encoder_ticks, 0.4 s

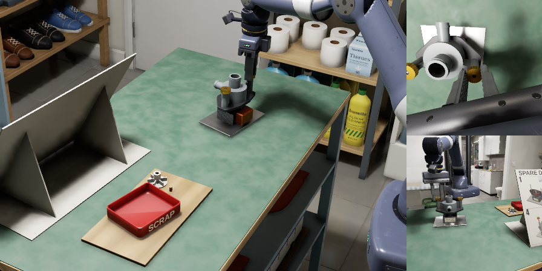R joints 32 56 45 0 78 -32, 576 -326 128, 0 0 -100, -1 -100 0, 24. Torso joints 527. Camera 159 1270 969, 27 -80 -54, -94 -34 3
2416,2688,2564,2051,2940,1688,24,527

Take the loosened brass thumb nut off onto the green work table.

2416,2689,2561,2049,2944,1090,0,527
